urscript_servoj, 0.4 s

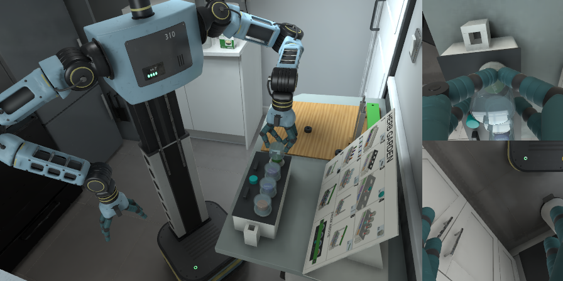R joints -10 83 -50 128 -141 52 149, 212 -320 -6, 0 0 -100, 0 100 0, 112, tips 19 -66 131, 19 66 131, -19 66 131, -19 -66 131. L joints 40 58 -56 120 -113 87 79, 400 204 141, 3 -11 -99, 90 43 -2, 0, tips 19 12 128, 19 -3 126, -19 -29 131, -19 30 131. Torso joints 905. Base. Camera 906 -324 761, -68 38 -62, 57 81 -14
servoj([-0.1832, 1.4537, -0.8658, 2.2312, -2.4671, 0.9138, 2.5998]) # right
rq_move(0) # right
set_thumb([0.019, -0.066, 0.131]) # right
set_index([0.019, 0.066, 0.131]) # right
set_middle([-0.019, 0.066, 0.131]) # right
set_ring([-0.019, -0.066, 0.131]) # right
servoj([0.7030, 1.0143, -0.9732, 2.0872, -1.9798, 1.5152, 1.3779]) # left
rq_move(255) # left
set_thumb([0.019, 0.012, 0.128]) # left
set_index([0.019, -0.003, 0.126]) # left
set_middle([-0.019, -0.029, 0.131]) # left
set_ring([-0.019, 0.030, 0.131]) # left
set_torso([0.905])
set_base([0.000, 0.000, 0.0000])

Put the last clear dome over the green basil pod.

servoj([0.6643, 0.9930, -1.0060, 2.0401, -2.0350, 1.4580, 1.3593]) # left
set_thumb([0.019, 0.011, 0.128]) # left
set_index([0.019, -0.003, 0.125]) # left
set_middle([-0.019, -0.011, 0.126]) # left
set_ring([-0.019, 0.011, 0.126]) # left
